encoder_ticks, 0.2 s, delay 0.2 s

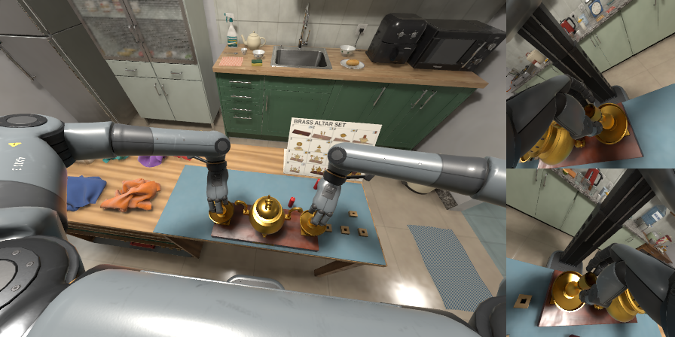R joints 64 71 -83 116 116 -77 -109, 380 -196 208, 0 2 -100, -93 37 0, 41, tips 16 18 124, 26 75 125, 6 76 124, -13 41 63. L joints 68 63 -85 114 115 -81 -110, 385 168 207, 0 1 -100, 98 22 0, 41, tips 17 -18 124, 26 -76 124, 6 -75 124, -13 -41 63. Torso joints 805. Base. Camera 124 8 772, 60 7 -80, 11 -99 0
2775,2853,1107,3371,3373,1171,805,41,16,18,124,26,75,125,6,76,124,-13,41,63,2818,2764,1081,3342,3353,1124,796,41,17,-18,124,26,-76,124,6,-75,124,-13,-41,63,805,0,0,2048

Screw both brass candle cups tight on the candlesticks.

2834,2734,1043,3398,3208,964,500,41,16,19,124,26,75,124,6,75,124,-13,40,66,2745,2934,1107,3443,3376,1436,1163,41,17,-18,124,26,-77,124,6,-75,124,-13,-40,66,805,0,0,2048
